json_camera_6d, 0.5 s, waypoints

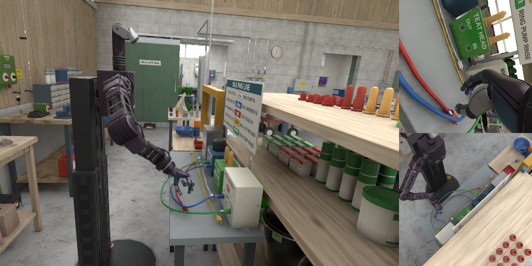R -66 264 1066, 19 97 -17, 94 -13 32, 27, tips 12 20 104, 20 59 105, 6 59 105, -8 34 56, -18 33 50. Base. Camera 1431, 6 -97 -24
{"arm": {"position": [-0.066, 0.264, 1.066], "rotation": [-0.290, 0.223, 0.931, 0.937, -0.130, 0.324], "gripper": 0.027, "thumb": [0.012, 0.020, 0.104], "index": [0.020, 0.059, 0.105], "middle": [0.006, 0.059, 0.105], "ring": [-0.008, 0.034, 0.056], "little": [-0.018, 0.033, 0.050]}, "base": [0.000, 0.000, 0.000]}

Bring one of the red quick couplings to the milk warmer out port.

{"arm": {"position": [-0.068, 0.307, 1.067], "rotation": [-0.287, 0.246, 0.926, 0.937, -0.129, 0.325], "gripper": 0.027, "thumb": [0.012, 0.020, 0.104], "index": [0.019, 0.059, 0.105], "middle": [0.006, 0.060, 0.105], "ring": [-0.008, 0.034, 0.055], "little": [-0.018, 0.033, 0.050]}, "base": [0.000, 0.000, 0.000]}
